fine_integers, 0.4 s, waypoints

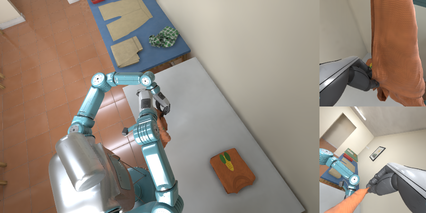R 440 99 1432, 22 45 -87, 39 78 50, 0, tips 12 44 124, 21 47 124, 5 52 126. L 498 147 1133, -30 -29 -91, -56 83 -8, 0, tips 14 -39 125, 22 -50 125, 4 -47 125. Base. Camera 374 -310 2118, 12 46 -88, 87 -47 -12
44035,9860,143195,6677,28498,7646,0,1152,4381,12429,2123,4669,12442,520,5189,12623,49756,14668,113318,7845,-26355,2748,0,1450,-3865,12501,2208,-4965,12549,383,-4679,12482,0,0,0

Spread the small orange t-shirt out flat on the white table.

44047,9863,143186,6679,28518,7660,39,2065,8115,10272,1729,2318,11120,515,3641,11790,49758,14678,113349,7864,-26341,2751,6,2091,-7836,10347,1705,-2200,11052,551,-3441,11713,0,1,0
